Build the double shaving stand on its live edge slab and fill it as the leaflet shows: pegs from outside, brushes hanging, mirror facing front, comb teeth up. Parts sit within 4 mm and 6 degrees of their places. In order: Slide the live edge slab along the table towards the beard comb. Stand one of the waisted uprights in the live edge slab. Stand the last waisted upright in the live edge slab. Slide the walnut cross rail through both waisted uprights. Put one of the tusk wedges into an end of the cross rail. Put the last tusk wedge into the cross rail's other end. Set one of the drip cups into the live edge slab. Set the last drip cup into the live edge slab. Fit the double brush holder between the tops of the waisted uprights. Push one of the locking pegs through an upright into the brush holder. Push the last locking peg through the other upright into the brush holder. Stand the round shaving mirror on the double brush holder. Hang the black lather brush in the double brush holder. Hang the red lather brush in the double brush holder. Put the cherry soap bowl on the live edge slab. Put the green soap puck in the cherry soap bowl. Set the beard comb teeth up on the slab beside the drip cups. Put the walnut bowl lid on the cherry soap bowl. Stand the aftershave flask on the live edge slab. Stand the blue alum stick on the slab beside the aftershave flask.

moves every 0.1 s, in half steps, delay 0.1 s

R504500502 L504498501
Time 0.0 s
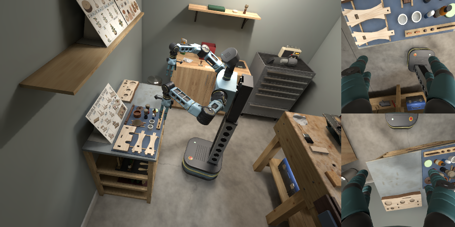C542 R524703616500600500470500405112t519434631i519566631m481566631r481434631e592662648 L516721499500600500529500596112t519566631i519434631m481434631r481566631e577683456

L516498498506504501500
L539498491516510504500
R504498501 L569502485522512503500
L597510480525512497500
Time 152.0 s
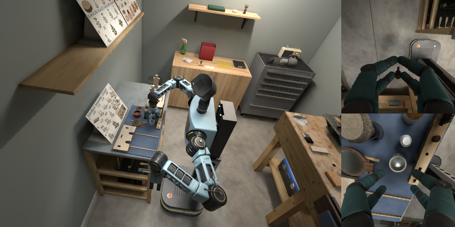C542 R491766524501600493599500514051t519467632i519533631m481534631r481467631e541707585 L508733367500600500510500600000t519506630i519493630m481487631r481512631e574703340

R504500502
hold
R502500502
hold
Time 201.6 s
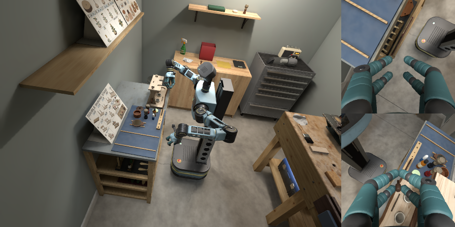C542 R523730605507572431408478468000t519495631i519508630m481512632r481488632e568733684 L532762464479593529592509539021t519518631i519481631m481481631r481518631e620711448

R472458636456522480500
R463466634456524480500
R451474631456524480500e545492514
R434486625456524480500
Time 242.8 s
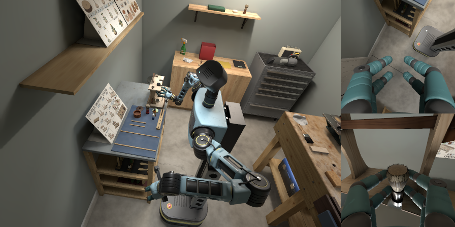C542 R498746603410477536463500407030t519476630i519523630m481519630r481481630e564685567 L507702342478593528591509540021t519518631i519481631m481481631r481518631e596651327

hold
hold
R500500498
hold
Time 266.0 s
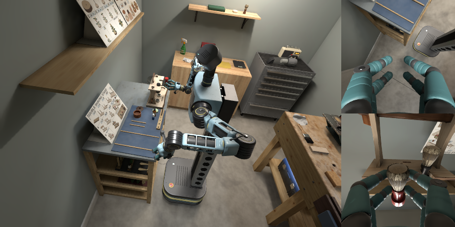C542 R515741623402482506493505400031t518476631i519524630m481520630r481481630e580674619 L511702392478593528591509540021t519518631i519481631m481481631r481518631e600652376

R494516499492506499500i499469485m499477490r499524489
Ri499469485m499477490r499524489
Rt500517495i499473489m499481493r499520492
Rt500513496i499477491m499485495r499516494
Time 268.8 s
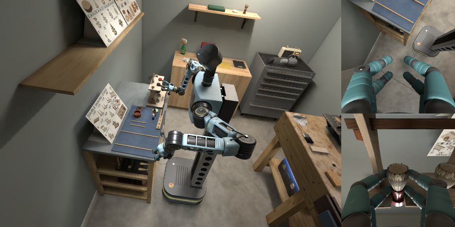C542 R501746625402481510489501401032t519476631i519524630m481519630r481480630e571681617 L511702392478593528591509540021t519518631i519481631m481481631r481518631e599651376

Rt500499500i500501500m500501500r500499500
Rt500497500i500503500m500503500r500497500
Rt500495500i500505500m500506500r500494500
Rt500492500i500508500m500512500r500489500
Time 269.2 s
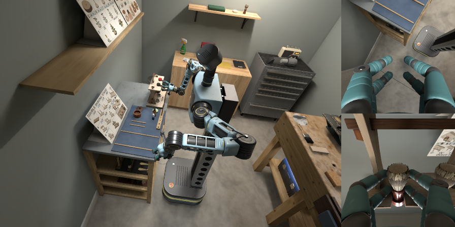C542 R501746625402481510489501401037t519473631i519527630m481522631r481478630e571681617 L511702392478593528591509540021t519518631i519481631m481481631r481518631e599651376

Rt500495500i500506500m500510500
Ri500502500m500506500r500494500
Ri500500501r500498501
hold
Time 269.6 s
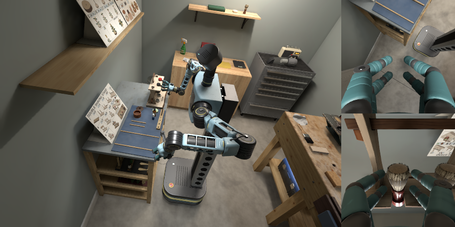C542 R501746625402481510489501401049t519468631i519532630m481532631r481468630e571681617 L511702392478593528591509540021t519518631i519481631m481481631r481518631e599651376

hold
R525506497
R551508492500498502500t500494501i500506500m500507501r500494500
R572500485501488504500t500490501i500510500m500511501r500489500e524502501
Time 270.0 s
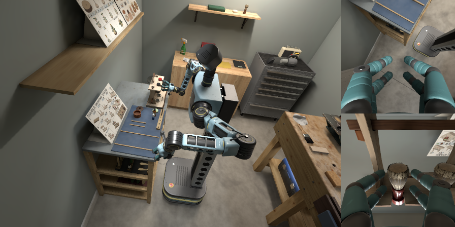C542 R505746625402481510490501401050t519466631i519533631m481533631r481467631e571682617 L511702392478593528591509540021t519518631i519481631m481481631r481518631e599651376

R580484474505476509500t500491500e532496502
R578462460512458516500m500506500e528486504
R571440449515444522500
R564428440519434527500
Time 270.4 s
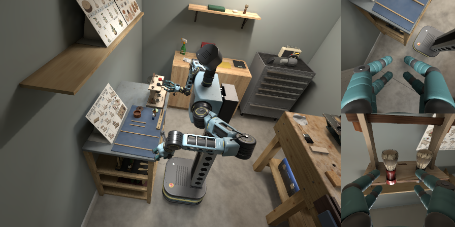C542 R517742619403475493506505400067t519458631i519541631m481542631r481458631e575681618 L511702392478593528591509540021t519518631i519481631m481481631r481518631e599651376

R561422435522432529500i500501500
R557420433524432531500
R553418430526434536500
R545416429527434538500
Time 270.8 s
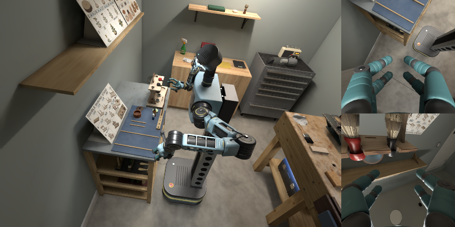C542 R528728607419464453542522412069t519457631i519542631m481543631r481457631e580674619 L511702392478593528591509540021t519518631i519481631m481481631r481518631e599652376

R540414426529436540500
R528414423529438542500
R518414420529440544500
R505416416531442544500
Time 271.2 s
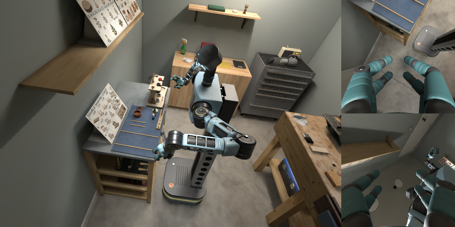C542 R535713592453460422562547438069t519457631i519542631m481543631r481457631e585666618 L511702392478593528591509540021t519518631i519481631m481481631r481518631e599652376

R491418414532444546500
R471426412532446548500
R453436413530448550500
R430450416530450552500
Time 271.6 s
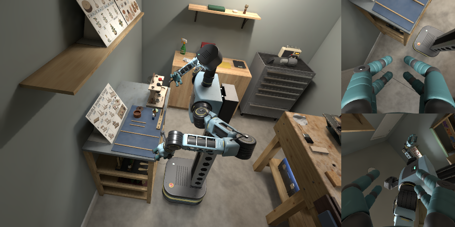C542 R532698575498471404559577476069t519457631i519542631m481543631r481457631e588662618 L511702392478593528591509540021t519518631i519481631m481481631r481518631e599652376

R413466422530452552500
R400488431529454554500
R393504438529456554500
R390522446529458556500
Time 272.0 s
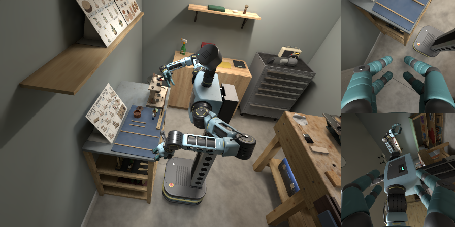C542 R518695564530491405538593502069t519457631i519542631m481543631r481457631e575669619 L511702392478593528591509540021t519518631i519481631m481481631r481518631e599652376

R391534452527458556500e348536458
R394548458527460558500e350522444
R398556463529460558500e363508434
R403566467529460558500
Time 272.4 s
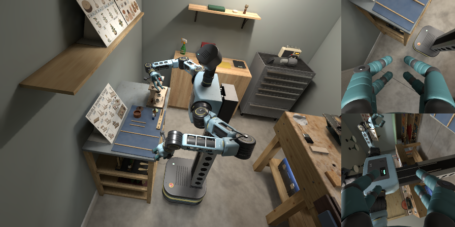C542 R499703556552520417501597524069t519457631i519542631m481543631r481457631e548678613 L511702392478593528591509540021t519518631i519481631m481481631r481518631e600651376

R409572472529460560500
R414578477529460560500
R420584480530460562500
R426588482530460562500
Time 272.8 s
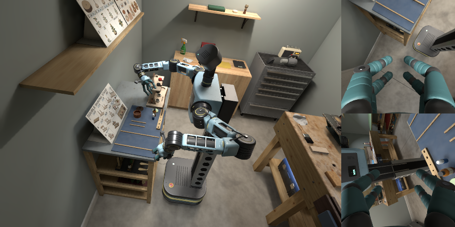C542 R483717553558552437461585535069t519457631i519542631m481543631r481457631e528679600 L511702392478593528591509540021t519518631i519481631m481481631r481518631e600652377

R430592483530460562500
R433596487530462562500
R437600488530462562500
R443604491532462563500
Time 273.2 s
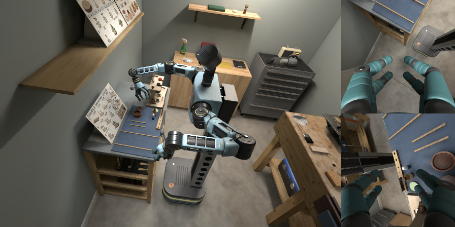C542 R470735550546580462426559534069t519457631i519542631m481543631r481457631e519679589 L511702392478593528591509540021t519518631i519481631m481481631r481518631e600652377

R449606491532462563500
R455604492532464563500
R459598493529466558500
R467582494524472549500
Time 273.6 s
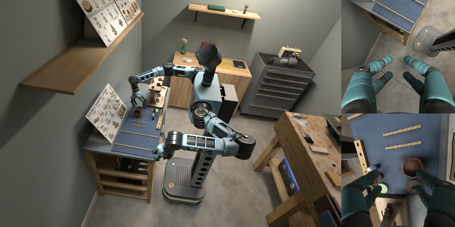C542 R460754550520597488405522523069t519457631i519542631m481543631r481457631e518682586 L511702392478593528591509540021t519518631i519481631m481481631r481518631e600652377

R476562495517480537500
R486534496511488524500
R494514499
hold
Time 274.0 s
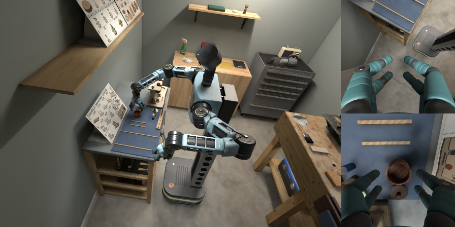C542 R456764549501600500401501512069t519457631i519542631m481543631r481457631e518684586 L511702392478593528591509540021t519518631i519481631m481481631r481518631e600652377

hold
hold
hold
hold
